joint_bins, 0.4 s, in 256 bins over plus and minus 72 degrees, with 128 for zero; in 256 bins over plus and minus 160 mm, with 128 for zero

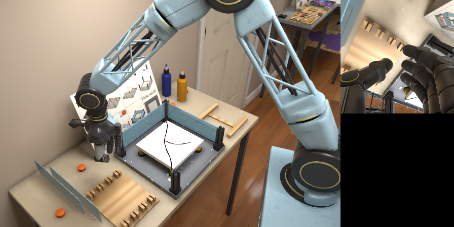R joints 6 31 16 106 -19 44 99, 703 44 167, 3 -9 -100, 20 -97 9, 15, tips 0 -21 175, 30 18 178, 0 18 178, -30 18 178. Torso joints 550. Base. Camera 251 622 897, 27 -73 -62, -94 -35 0

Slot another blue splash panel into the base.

106 134 119 119 138 134 173 26 128 128 128 128 128 128 128 128 128 128 128 128 128 128 128 128
